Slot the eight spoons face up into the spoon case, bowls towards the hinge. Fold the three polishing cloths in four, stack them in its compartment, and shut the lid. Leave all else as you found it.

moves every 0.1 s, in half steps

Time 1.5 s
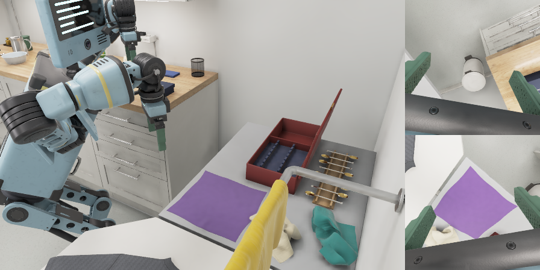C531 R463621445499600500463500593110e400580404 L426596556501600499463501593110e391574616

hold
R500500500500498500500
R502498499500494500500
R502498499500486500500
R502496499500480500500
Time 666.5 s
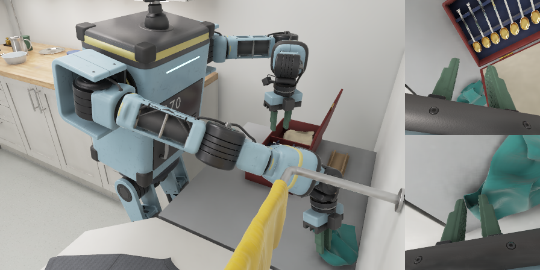C531 R581684396507596474584508554019e508598399 L563630476500600500596500529037e578581551

R496496497500500500496
R496498497
R496498497500500500497
R496498497
hold
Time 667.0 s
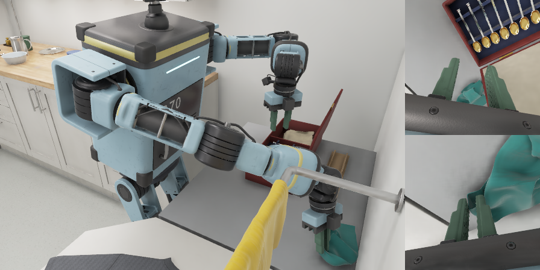C531 R580684395507596474584508554012e508596397 L563630476500600500596500529037e578581551

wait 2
R500498500
hold
R500496500
R500496500500500500497
R500494500500500500507
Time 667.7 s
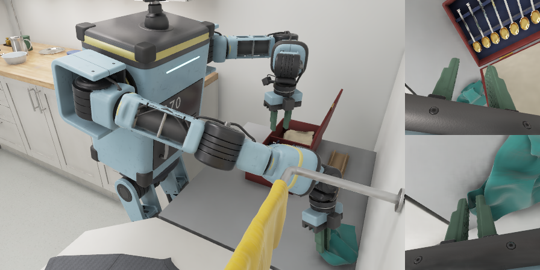C531 R580683395507596474584508554011e508596396 L563630476500600500596500529037e578581551

R500496500500500500506
R499496498
R499496498
hold
hold
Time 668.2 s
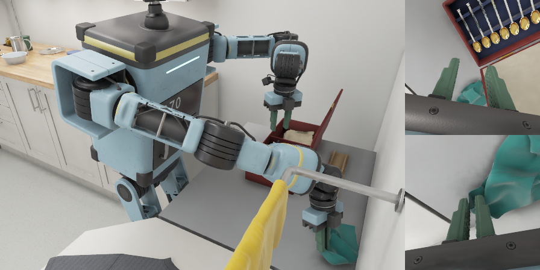C531 R580682395507596474584508554010e508595395 L563630476500600500596500529037e578581551

hold
hold
hold
R498500501500500500490
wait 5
R500498500
R500496500
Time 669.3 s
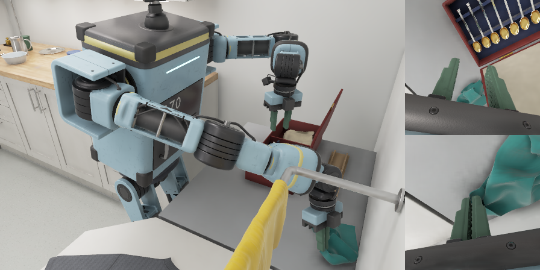C531 R580682395507596474584508554003e508595395 L563630476500600500596500529037e578581551

R500494500
R499490503
R497486504
R497484504
R497484504
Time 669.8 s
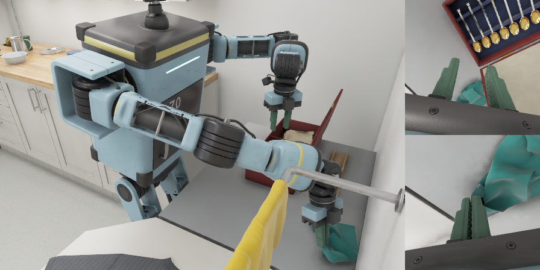C531 R579679395507596474584508554003e507592393 L563630476500600500596500529037e578581551

R498484501
R498484501
R497484504
R496480506
R494476505
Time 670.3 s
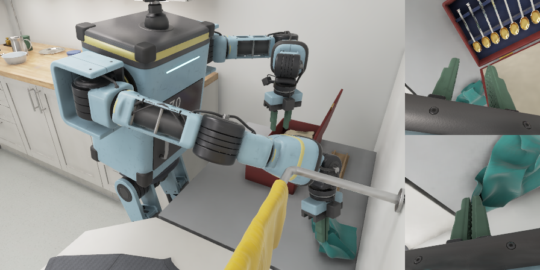C531 R578674396507596474584508554003e507588391 L563630476500600500596500529037e578581551

R494476505
R494476505
R493474508
R493472508
R492474506e498474492
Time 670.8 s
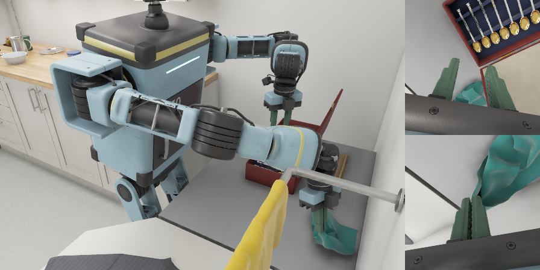C531 R576667398507596474584508554003e506583388 L563630476500600500596500529037e578581551

R492476506
R494480505
R497486504
R499492503
hold
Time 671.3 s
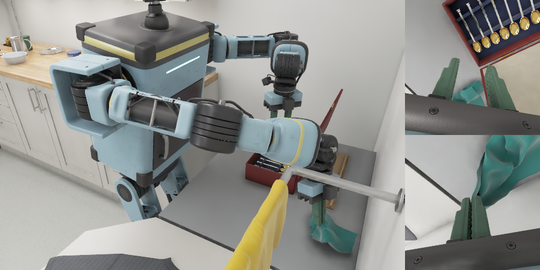C531 R575662399507596474584509554003e506579386 L563630476500600500596500529037e578581551

hold
hold
R500496500500498500500
R498492501503496501500
R497486504503492501500
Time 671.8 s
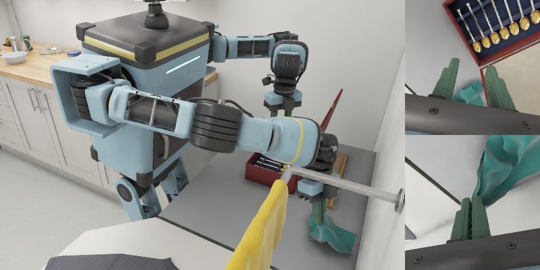C531 R575661399507596474583508555003e505578386 L563630476500600500596500529037e578581551

R494480505503488501500
R493474508503484501500
R494468510504480503500
R492464511504476504500
R490460512506474504500
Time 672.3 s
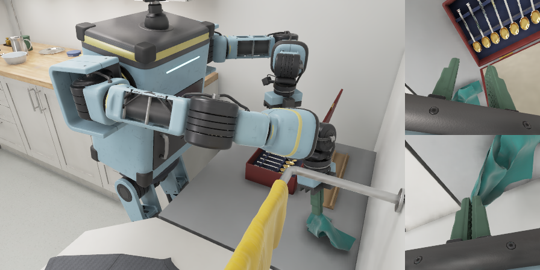C531 R573653402510597479572508569003e503573381 L563630476500600500596500529037e578581551

R490458512505474502500e484468481
R489458510505474502500e486468485
R490458512506474504500
R490458512506474504500
R488458513506474504500
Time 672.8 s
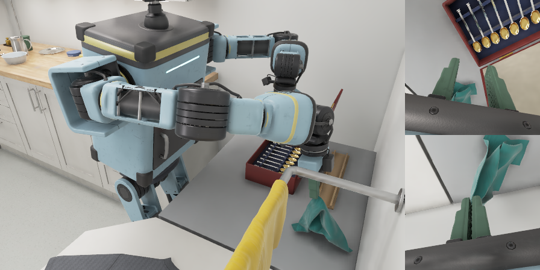C531 R570641405512598487552505585003e499566377 L563630476500600500596500529037e578581551

R487458511504474503500
R486458512504474503500
R485458510504472504500
R482458509503472505500
R479460508503472505500
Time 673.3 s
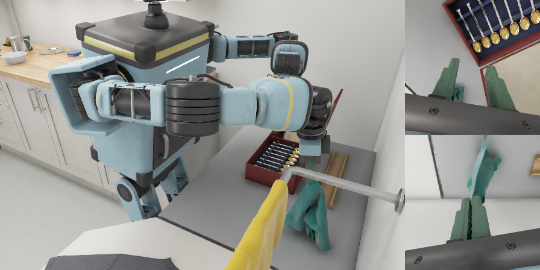C531 R567631407511599493531503595003e494561373 L563630476500600500596500529037e578581551

R476460510503472505500e487476493
R476460510501472506500
R476458510501470506500
R476460510501470506500
R475460508501470506500
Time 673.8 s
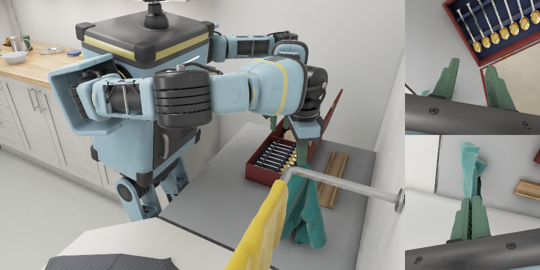C531 R559618410507600498500502600003e491555371 L563630476500600500596500529037e578581551

R475462508502472508500
R475462508501472506500
R475462508501470506500
R477466507500470504500
R477470507502472504500e489482496
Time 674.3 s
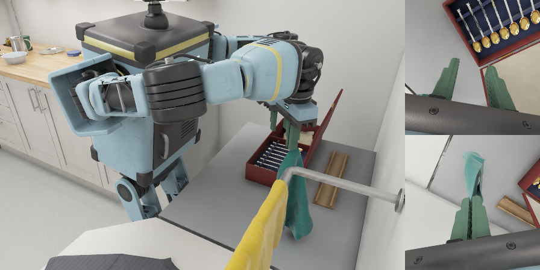C531 R552608412502600500472501596003e488551369 L563630476500600500596500529037e578581551

R477472507502472504500
R477476507499472503500
R479478506498474501500
R479482506500474500500
R478484504501472502500
